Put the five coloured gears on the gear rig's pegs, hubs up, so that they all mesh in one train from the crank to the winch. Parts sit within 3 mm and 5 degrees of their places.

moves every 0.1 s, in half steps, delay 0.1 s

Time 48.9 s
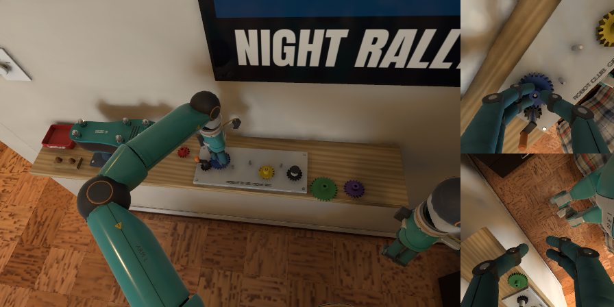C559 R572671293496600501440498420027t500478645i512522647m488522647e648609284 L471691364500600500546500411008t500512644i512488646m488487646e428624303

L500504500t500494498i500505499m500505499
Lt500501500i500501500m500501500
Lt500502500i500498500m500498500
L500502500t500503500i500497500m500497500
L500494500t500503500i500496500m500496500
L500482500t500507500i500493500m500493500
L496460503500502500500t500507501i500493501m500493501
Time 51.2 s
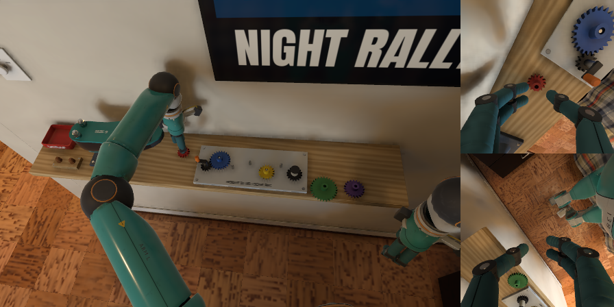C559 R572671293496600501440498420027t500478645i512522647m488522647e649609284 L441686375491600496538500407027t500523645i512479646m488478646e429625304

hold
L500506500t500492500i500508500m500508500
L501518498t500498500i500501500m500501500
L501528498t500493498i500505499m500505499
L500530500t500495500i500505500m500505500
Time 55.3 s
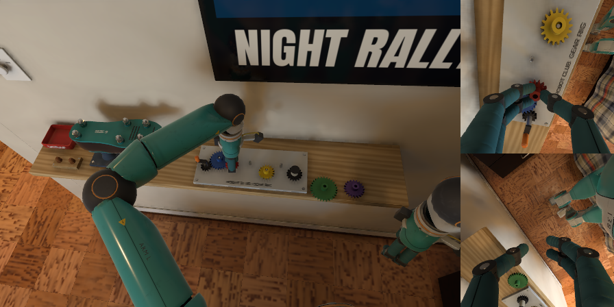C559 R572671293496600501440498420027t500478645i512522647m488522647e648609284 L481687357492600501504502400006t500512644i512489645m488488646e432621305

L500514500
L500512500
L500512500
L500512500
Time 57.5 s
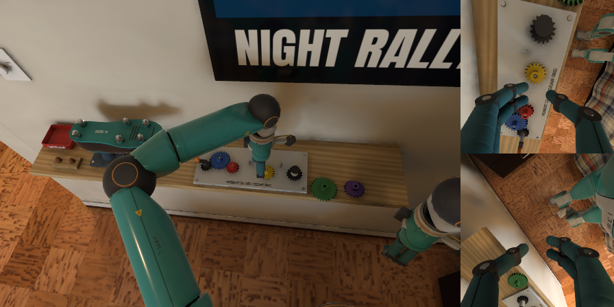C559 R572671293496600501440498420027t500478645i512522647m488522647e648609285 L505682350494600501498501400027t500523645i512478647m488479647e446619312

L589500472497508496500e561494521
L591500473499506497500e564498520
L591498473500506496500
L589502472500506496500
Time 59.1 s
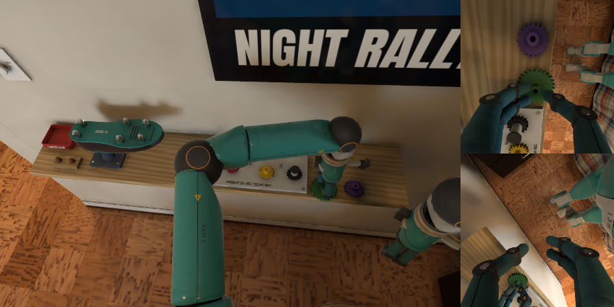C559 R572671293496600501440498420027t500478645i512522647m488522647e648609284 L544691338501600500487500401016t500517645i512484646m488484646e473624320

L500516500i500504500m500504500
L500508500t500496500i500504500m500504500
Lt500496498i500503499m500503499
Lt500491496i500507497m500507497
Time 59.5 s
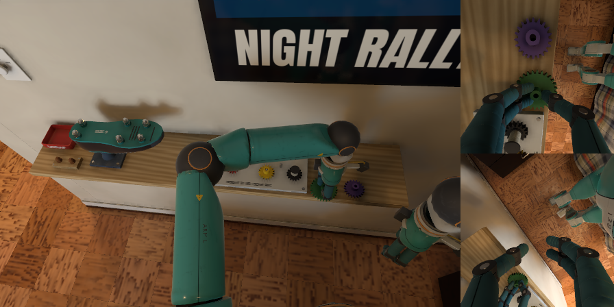C559 R572671293496600501440498420027t500478645i512522647m488522647e648609284 L544693338501600500487500401009t500514645i512487646m488487646e473625320

Lt500487494i500509496m500510496
hold
Lt500488495i500509497m500509497
hold
L500494500
L497482501t500488495
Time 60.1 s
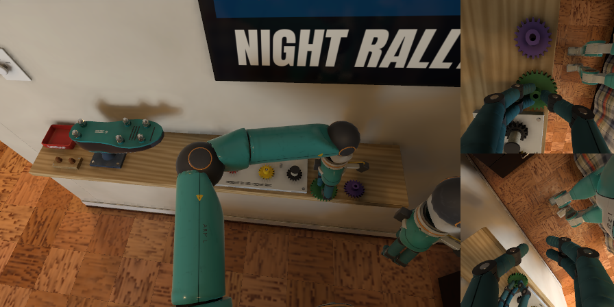C559 R572671293496600501440498420027t500478645i512522647m488522647e648609284 L544693338500600500486500401006t500512644i512489646m488489646e473625320

L492460503e494476495
L480446508e482466491
L455448520e463470489
L427460531
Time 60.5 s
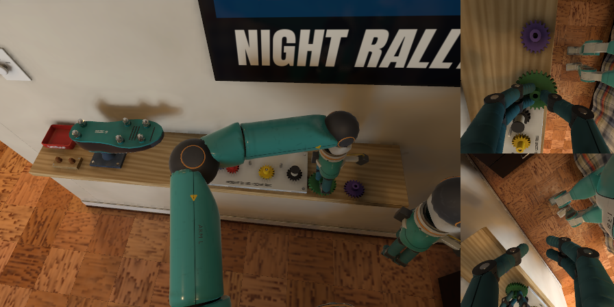C559 R572671293496600501440498420027t500478645i512522647m488522647e649609284 L539684340501600500487500401006t500512644i512489646m488489646e468619318

L413476538t500490496i500508497
L407494539
L407500539
L406500539
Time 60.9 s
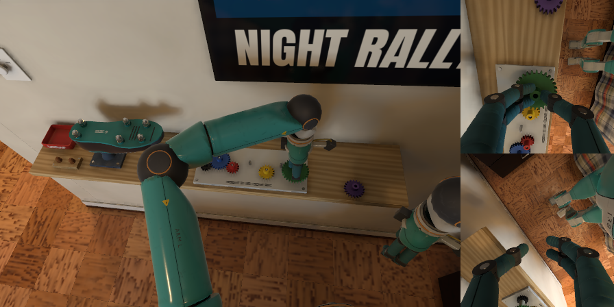C559 R572671293496600501440498420027t500478645i512522647m488522647e649609284 L519681349501600500487500401006t500512644i512489646m488489646e453620315

L407500539m500508497e443502479
L407502539499498502500t500490496i500507497e452498479
L416506535e460504483
L432510529
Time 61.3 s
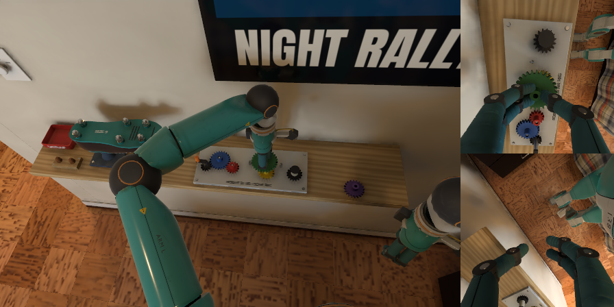C559 R572671293496600501440498420027t500478645i512522647m488522647e649609284 L500682357500600499487499401006t500512644i512489646m488489646e442620311

L455516520
L476520508
L492512503
hold
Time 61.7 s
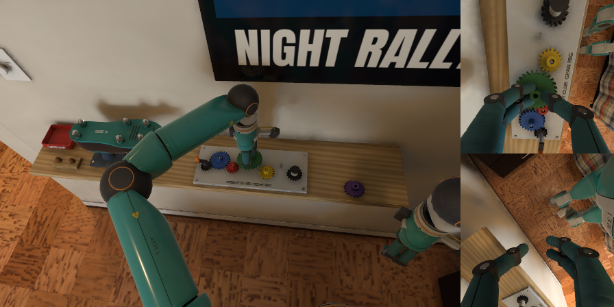C559 R572671293496600501440498420027t500478645i512522647m488522647e649609284 L493685360500600499487499401006t500512644i512489646m488489646e439622309

hold
L500502500
L502502501500502500500
L502504501500504500500
L502508501
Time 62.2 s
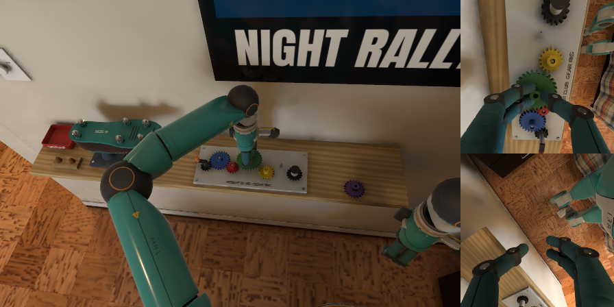C559 R572671293496600501440498420027t500478645i512522647m488522647e648609284 L493685360500600499486499401006t500512644i512489646m488489646e439623310

L501510498
L501512498
L500512500t500491496
L500512500
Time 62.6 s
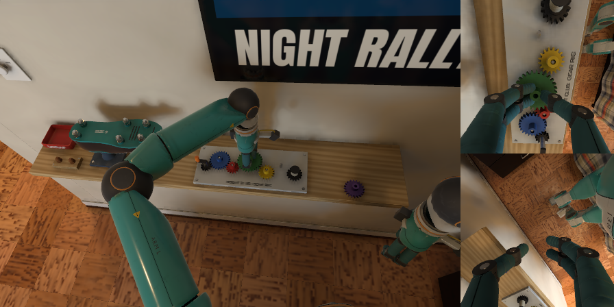C559 R572671293496600501440498420027t500478645i512522647m488522647e648609284 L493688360500600499486499401006t500512644i512489646m488489646e439624310

L500510500
L500512500
L500512500
L500512500
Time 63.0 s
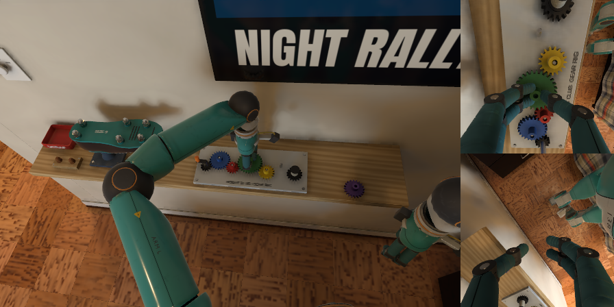C559 R572671293496600501440498420027t500478645i512522647m488522647e648609284 L493690360500600499486499401006t500512644i512489646m488489646e439625310

L500510500
L500506500
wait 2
L500506500t500495498i500504499m500504499
Lt500499500i500501500m500501500
Lt500502500i500498500m500498500
L500504500t500503500i500497500m500497500
L500494500t500504500i500496500m500496500
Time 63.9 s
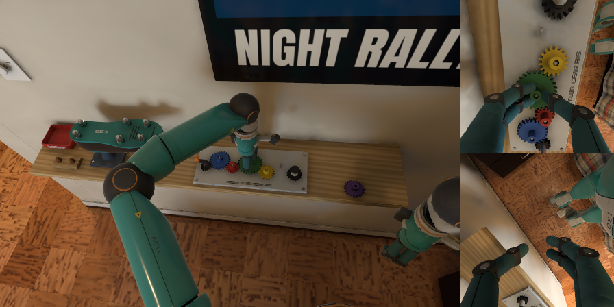C559 R572671293496600501440498420027t500478645i512522647m488522647e648609284 L493691360500600500486500401008t500514645i512488646m488488646e439626310

L503482499t500508501i500491501m500491501
L516466494i500491501m500491501
L535458488m500494500
L566466479t500502500i500497500
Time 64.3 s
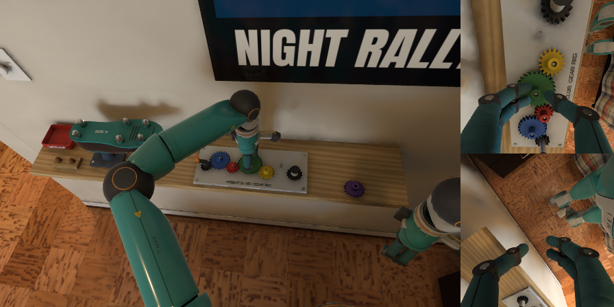C559 R571671293496600501440498420027t500478645i512522647m488522647e648609284 L496686359500600499486499401024t500521645i512480647m488480647e440623311

L592480471m500499500e555484520
L605492467t500501500e564486524
L608496466e568492524
L605502467e572498522
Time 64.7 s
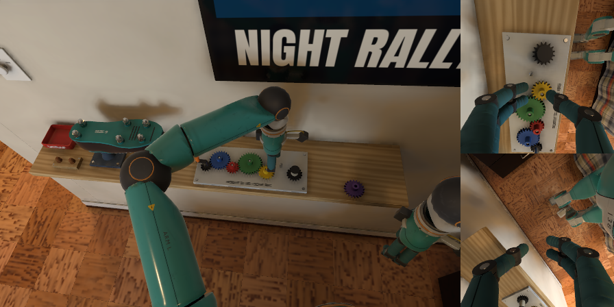C559 R572671293496600501440498420027t500478645i512522647m488522647e648609285 L516682353500600499486499401027t500523645i512478646m488478646e454620315

L605498467e578496518
L605498467e581494513
L606500465e585496508
L606502465501498498500
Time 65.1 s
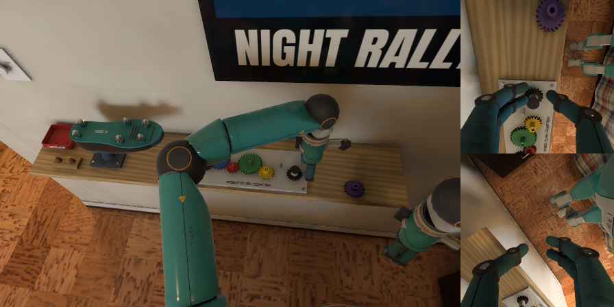C559 R572671293496600501440499420027t500478645i512522647m488522647e648609285 L539682345500600499486499401027t500523645i512478646m488478646e472619318

L603502468
L592506471
L577510475
L548516483
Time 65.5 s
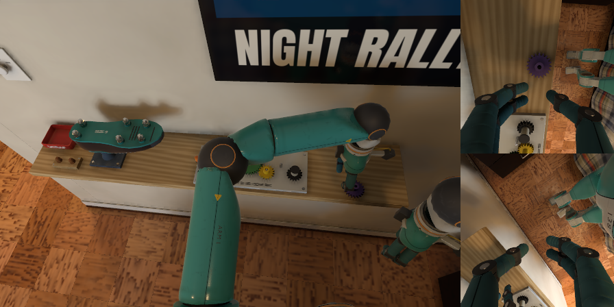C559 R572671293496600501440498420027t500478645i512522647m488522647e648609285 L560683338500600499487499401027t500523645i512478646m488478646e490621318

L523520493
L507514499
L503504499
hold
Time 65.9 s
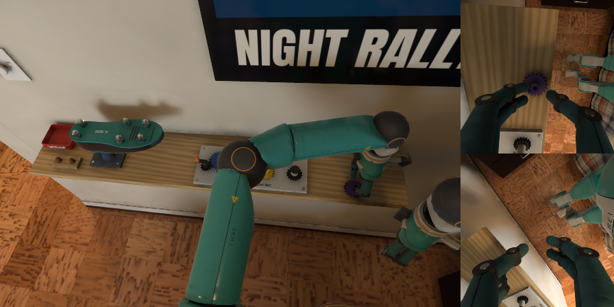C559 R571671293496600501440498420027t500478645i512522647m488522647e648609285 L565686337501600500487500401027t500523645i512478646m488478646e493623318

hold
L499514502t500496500i500504500m500504500
L496526503t500490500i500511500m500511500
L497532501t500496499i500503499m500503499
L499530502t500498500i500502500m500502500
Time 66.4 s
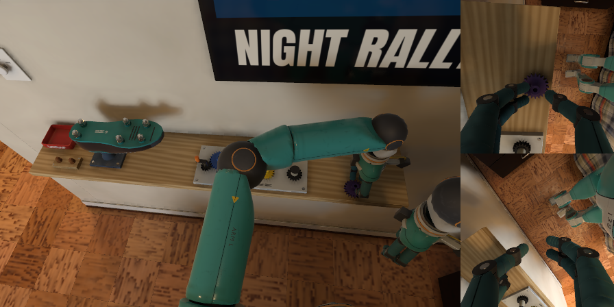C559 R572671293496600501440498420027t500478645i512522647m488522647e648609284 L565690337501600499487500401016t500517645i512484647m488484647e493625318

L499524502t500499500i500501500m500501500
L500516500t500493498i500506499m500506499
Lt500498500i500502500m500502500
hold
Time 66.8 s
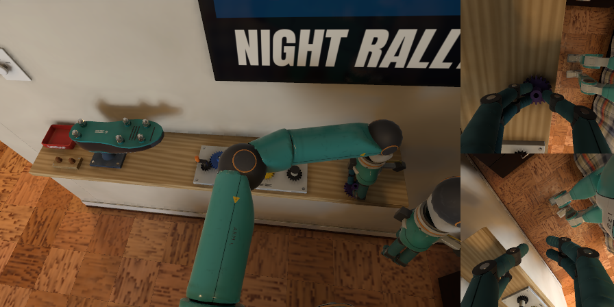C559 R572671293496600501440498420027t500478645i512522647m488522647e648609284 L565694337501600500487500401010t500514644i512487646m488487646e493627318

L500506500t500495498i500503499m500503499
Lt500490495i500508497m500507497
Lt500488495i500509497m500509497
Lt500488495
L500502500
L500494500i500508497
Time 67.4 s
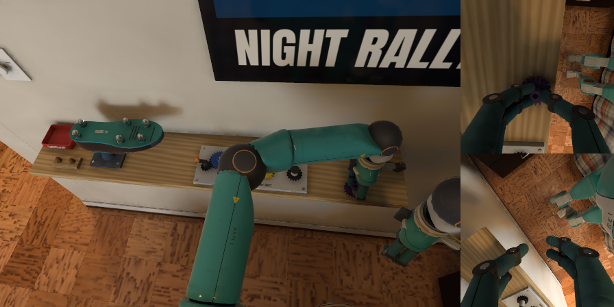C559 R571671293496600501440498420027t500478645i512522647m488522647e648609284 L565694337501600500487500401006t500512644i512489645m488488645e493627318

L499482502m500508497
L496460503500502500500
L487444505e489464495
L459438516500502500500
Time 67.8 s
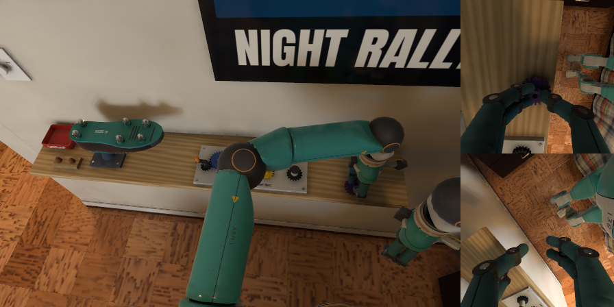C559 R572671293496600501440498420027t500478645i512522647m488522647e648609284 L564688338501600500486500401006t500512644i512488645m488488645e492622318

L434444526500504500500
L414466534
L406488537499504502500
L404500538499504502500
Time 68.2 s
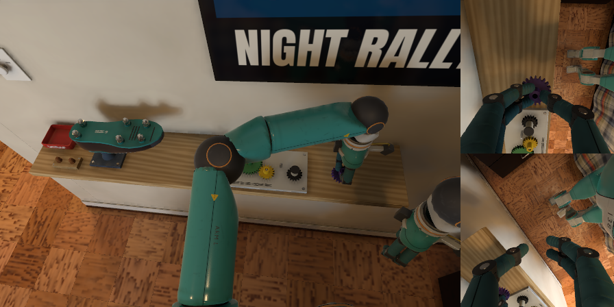C559 R571671293496600501440498420027t500478645i512522647m488522647e649609284 L549678343501600500484500401006t500512644i512488645m488488645e476619318

L404500538500504500500
L402502537500504500500
L406504537499504502500e432502489
L418512531499504502500e444506491
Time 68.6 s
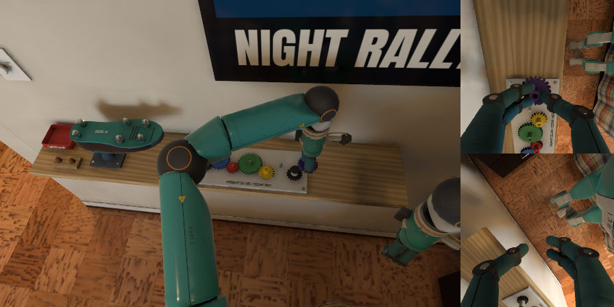C559 R571671293496600501440498420027t500478645i512522647m488522647e649609284 L528679351501600500480500402006t500512644i512488645m488488645e460620317

L434522526500504500500e455510492
L462530515500504500500
L485526508
L496516503499502502500
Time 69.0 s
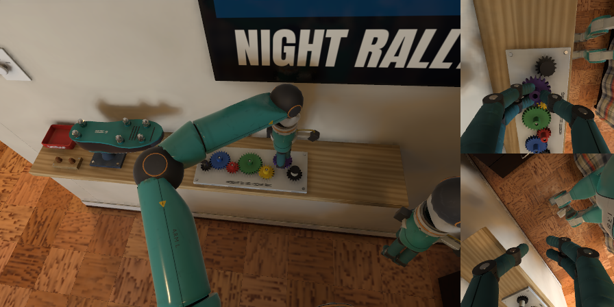C559 R571671293496600501440498420027t500478645i512522647m488522647e649609284 L516684356501600500478500403006t500512644i512488645m488488645e453622316

hold
L501500498500500500500
hold
L500500500
